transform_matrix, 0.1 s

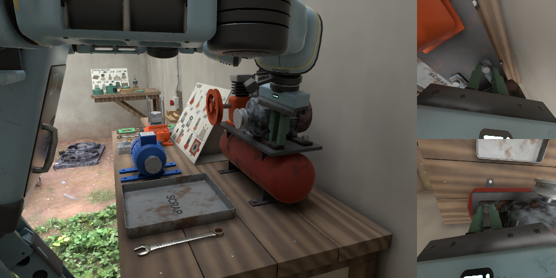R 571 -99 190, 0 17 -99, -24 96 16, 14. L 655 69 191, -1 -16 -99, 74 -66 10, 24. Base. Camera 185 -695 378, 32 91 -26, 94 -34 -2
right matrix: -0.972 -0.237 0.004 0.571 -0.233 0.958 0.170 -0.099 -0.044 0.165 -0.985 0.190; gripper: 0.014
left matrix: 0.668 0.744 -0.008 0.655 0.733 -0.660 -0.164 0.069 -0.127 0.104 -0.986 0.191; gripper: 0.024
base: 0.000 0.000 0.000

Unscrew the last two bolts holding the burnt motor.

right matrix: -0.961 -0.278 0.005 0.571 -0.273 0.946 0.174 -0.099 -0.053 0.166 -0.985 0.189; gripper: 0.025
left matrix: 0.637 0.770 -0.009 0.656 0.758 -0.629 -0.172 0.070 -0.138 0.103 -0.985 0.191; gripper: 0.028
